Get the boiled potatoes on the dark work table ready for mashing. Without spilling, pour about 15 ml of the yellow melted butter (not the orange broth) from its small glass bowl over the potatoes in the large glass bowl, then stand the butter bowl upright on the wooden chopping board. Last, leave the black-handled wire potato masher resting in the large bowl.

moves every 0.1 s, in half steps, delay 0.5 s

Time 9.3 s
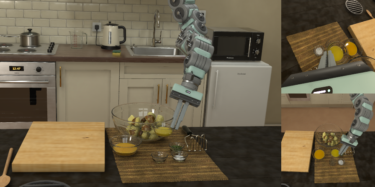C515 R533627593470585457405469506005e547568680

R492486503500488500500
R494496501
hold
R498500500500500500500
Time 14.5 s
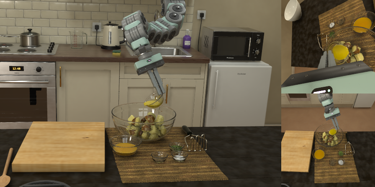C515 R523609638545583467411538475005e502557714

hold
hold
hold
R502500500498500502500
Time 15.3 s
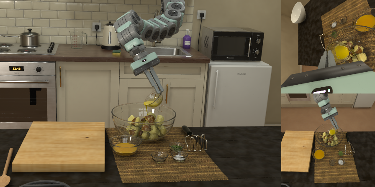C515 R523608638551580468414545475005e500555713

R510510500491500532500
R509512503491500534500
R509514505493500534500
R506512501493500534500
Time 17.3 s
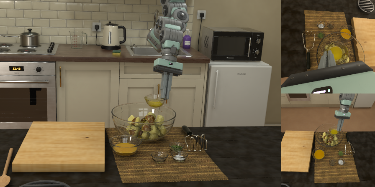C515 R527615638491589455406478474005e522565723

hold
hold
hold
hold
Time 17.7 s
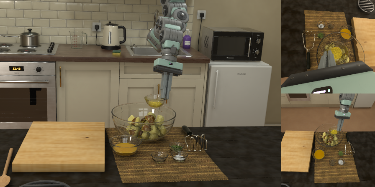C515 R527615638492589455406478474005e521565723

hold
hold
hold
hold
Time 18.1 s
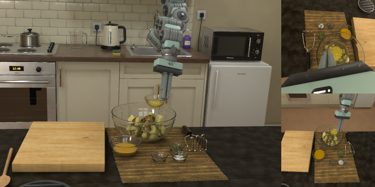C515 R527615638492589455406478474005e521565723

hold
hold
hold
hold
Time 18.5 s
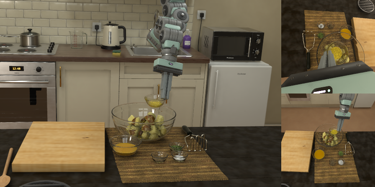C515 R527615638492589455406478474005e521565723

hold
hold
hold
hold
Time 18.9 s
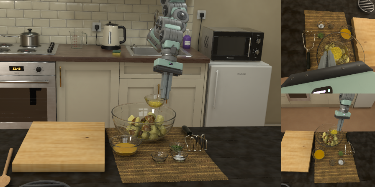C515 R527615638492589455406478474005e521565723

hold
hold
hold
hold
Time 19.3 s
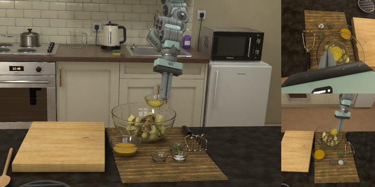C515 R527615638492589455406478473005e521565723

hold
hold
hold
hold
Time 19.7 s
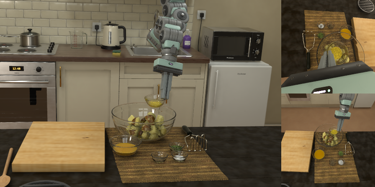C515 R527615638492589455406478473005e521565723

hold
hold
hold
hold
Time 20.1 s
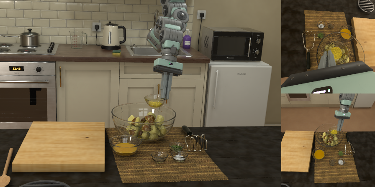C515 R527615638492589455406478473005e521565723

hold
hold
hold
hold
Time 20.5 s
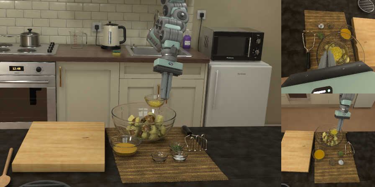C515 R527615638492589455406478473005e521565723

hold
hold
hold
hold
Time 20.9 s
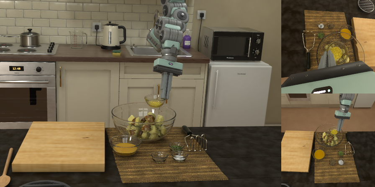C515 R527615638492589455406478473005e521565723

hold
hold
hold
R488500500
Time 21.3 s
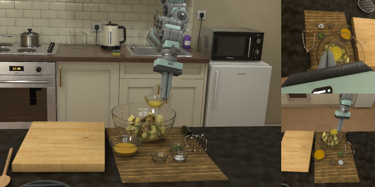C515 R527615638492589455406478473005e521565723

R474500500498500502500
R451502500
R433502499
R413500498498500502500
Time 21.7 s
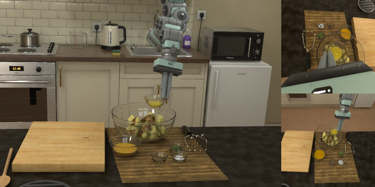C515 R527615638492589455406478474005e521565723

R400500498499498504500
R396502499
R394502497499500504500e458500501
R396500497e461498496
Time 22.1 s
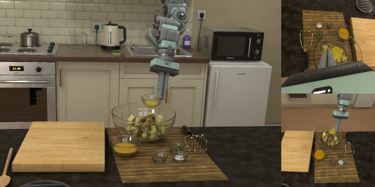C515 R520615638491589455406477474005e517565724

R398500497499500504500
R396502499499500504500
R397504501499500504500
R398508499499500504500
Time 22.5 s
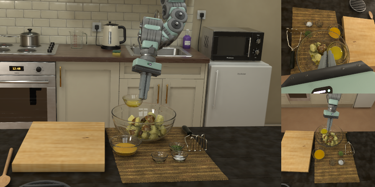C515 R499616638490588454407476473005e507565725

R406514495499500504500
R417532500
R429546500
R449562500
